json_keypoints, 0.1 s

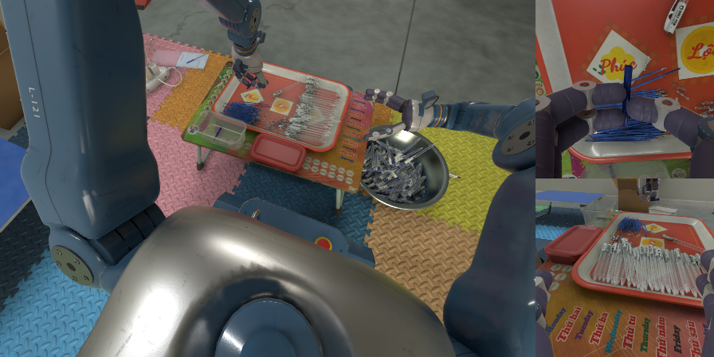R 606 -98 383, -19 96 -19, 98 20 7, 126, tips 0 -75 146, 12 74 147, -12 74 147. L 606 278 370, 22 7 -97, -21 -97 -12, 1, tips 0 10 129, 12 -7 130, -12 -7 130. Camera 122 22 854, 37 15 -92, 37 -93 -1
{"right": {"points": [628.0, -214.0, 405.6, 534.3, -112.9, 378.0, 677.0, -83.4, 388.6], "thumb": [0.0, -74.9, 145.6], "index": [11.5, 73.6, 146.7], "middle": [-11.5, 73.6, 146.7]}, "left": {"points": [579.9, 269.4, 487.2, 604.0, 268.1, 369.2, 608.4, 288.0, 371.7], "thumb": [0.0, 10.3, 128.8], "index": [11.5, -7.4, 130.1], "middle": [-11.5, -7.4, 130.0]}}

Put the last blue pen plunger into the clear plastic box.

{"right": {"points": [627.6, -213.7, 405.7, 534.2, -112.5, 378.1, 676.9, -83.3, 388.9]}, "left": {"points": [530.4, 277.8, 487.8, 551.8, 284.1, 369.5, 554.5, 304.1, 372.8], "thumb": [0.0, 8.8, 127.5], "index": [11.5, -5.9, 129.0], "middle": [-11.5, -5.5, 129.0]}}
